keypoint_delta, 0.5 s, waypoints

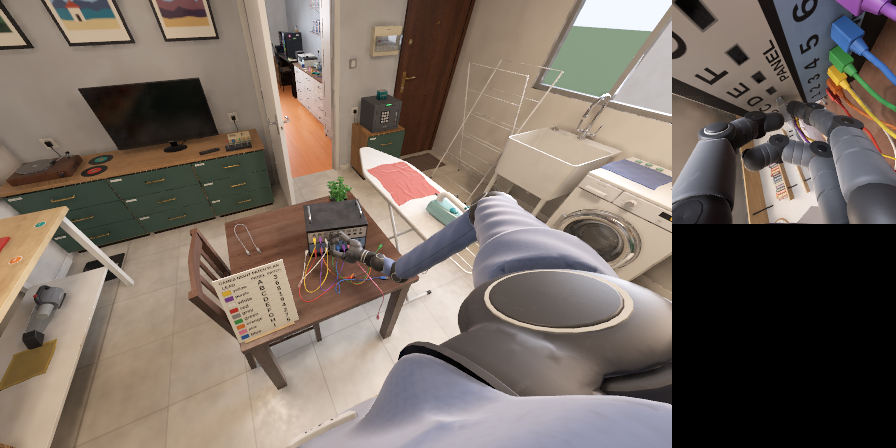R -40 839 761, -85 6 53, -26 82 -51, 0, tips 0 -11 167, 15 13 177, -15 -25 119. Base. Camera 1738, 0 69 72, 100 0 0

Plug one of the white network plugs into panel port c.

R499500504502497503499504498t500511493i500485494m500500500 B500500500
